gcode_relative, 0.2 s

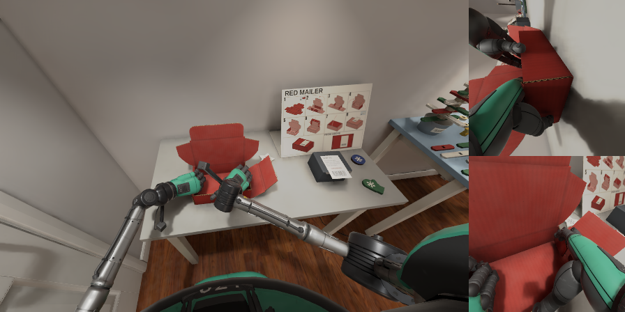R 449 -35 54, 33 30 -90, 68 -74 1, 96, tips 15 -36 106, 21 130 107, 6 131 108, -12 131 104, -31 125 83. L 491 89 29, 77 -7 -64, 4 100 -6, 5, tips 12 -37 124, 21 -57 125, 4 -57 125, -12 -58 122, -29 -58 110. Base. Head -8 46. Camera 96 -11 607, 66 -10 -75, -14 -99 1

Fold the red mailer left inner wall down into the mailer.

T2 G91 G1 X-0.1 Y-0.9 Z-4.6 A0.0 B0.0 C0.0 S0.0
T2 M100 (thumb) 3.0 -1.5 -0.6
